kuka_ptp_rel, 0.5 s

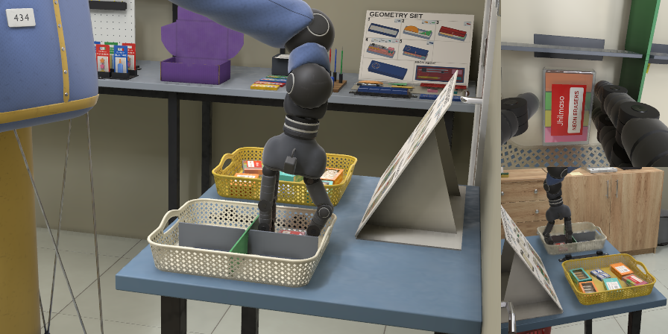R joints 105 7 -131 63 -69 35 -61, 928 -86 35, -15 -7 -99, -89 -42 16, 54, tips 0 -57 178, 15 19 191, -15 19 191. Torso joints 673. Base. Camera 1756 -1226 532, -60 76 -26, 78 62 2

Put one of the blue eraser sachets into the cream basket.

PTP_REL {A1 4.75, A2 0.05, A3 0.66, A4 3.27, A5 -1.84, A6 2.34, A7 0.42}
GRIP(56.0)
SET_thumb({thumb_x 0.0, thumb_y -1.4, thumb_z 0.0})
